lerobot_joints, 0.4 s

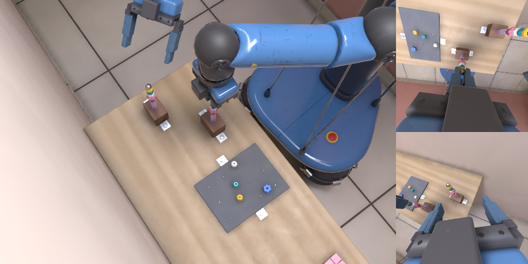R joints 15 6 107 27 -79 -37, 587 -248 194, 62 30 -72, 43 -90 0, 94. L joints -31 34 73 0 -108 22, 551 -66 178, 0 1 -100, -16 -99 -1, 12. Torso joints 806. Base. Camera 795 181 1002, -19 -25 -95, -76 66 -2
{"right_j1.pos": 15.0, "right_j2.pos": 6.0, "right_j3.pos": 107.3, "right_j4.pos": 27.1, "right_j5.pos": -78.7, "right_j6.pos": -37.3, "right_grip.pos": 100, "left_j1.pos": -30.9, "left_j2.pos": 34.5, "left_j3.pos": 72.8, "left_j4.pos": -0.2, "left_j5.pos": -107.5, "left_j6.pos": 21.9, "left_grip.pos": 13, "t1.pos": 806.3, "forward.pos": 0.0, "left.pos": 0.0, "turn_left.pos": 0.0}

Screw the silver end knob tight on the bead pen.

{"right_j1.pos": 15.0, "right_j2.pos": 6.0, "right_j3.pos": 107.3, "right_j4.pos": 27.1, "right_j5.pos": -78.7, "right_j6.pos": -37.3, "right_grip.pos": 100, "left_j1.pos": -30.9, "left_j2.pos": 34.5, "left_j3.pos": 72.8, "left_j4.pos": -0.1, "left_j5.pos": -107.3, "left_j6.pos": -28.9, "left_grip.pos": 0, "t1.pos": 806.3, "forward.pos": -0.1, "left.pos": -0.1, "turn_left.pos": 0.0}
